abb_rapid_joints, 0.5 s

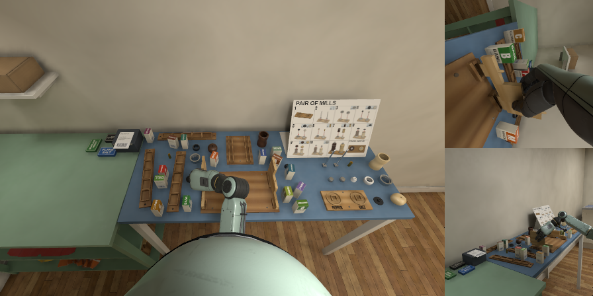R joints 2 -5 118 43 -77 -109, 548 124 91, 70 7 -71, -9 100 0, 5, tips 20 45 148, 31 68 149, 8 69 149, -14 51 67. Torso joints 720. Base. Head 5 50. Camera 107 6 835, 64 5 -77, 8 -100 0
MoveAbsJ [2.1,-4.8,118.3,43.4,-77.4,-108.5], vmax, fine, tool0;
g_MoveTo 4.7;
Set_thumb [19.7,44.6,148.1];
Set_index [30.8,68.2,149.2];
Set_middle [7.8,68.5,149.1];
Set_ring [-13.6,51.3,67.4];
Set_torso [719.9];
Set_base [0.0,0.0,0.0];
Set_head [4.6,50.3];

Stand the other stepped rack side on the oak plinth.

MoveAbsJ [3.6,-4.2,115.8,46.2,-78.6,-111.5], vmax, fine, tool0;
g_MoveTo 0.0;
Set_thumb [21.7,62.6,141.1];
Set_index [29.2,59.6,145.9];
Set_middle [6.9,59.7,145.0];
Set_ring [-13.6,50.5,68.0];
